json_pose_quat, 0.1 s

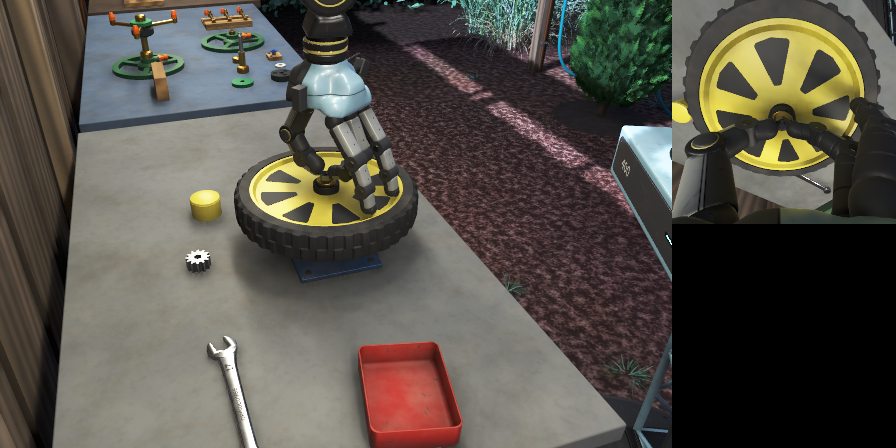R 608 -23 136, 0 0 -100, -87 50 0, 10, tips 0 -20 158, 30 95 176, 0 13 160, -30 95 176. Camera 497 767 563, 10 -83 -54, -99 -12 0
{"arm": {"position": [0.608, -0.023, 0.136], "rotation": [0.000, 0.501, -0.866, -0.001], "gripper": 0.010, "thumb": [0.000, -0.020, 0.158], "index": [0.030, 0.095, 0.176], "middle": [0.000, 0.013, 0.160], "ring": [-0.030, 0.095, 0.176]}}

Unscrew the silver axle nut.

{"arm": {"position": [0.608, -0.023, 0.138], "rotation": [0.000, 0.482, -0.876, -0.001], "gripper": 0.013, "thumb": [0.000, -0.021, 0.158], "middle": [0.000, 0.015, 0.160], "ring": [-0.030, 0.094, 0.176]}}
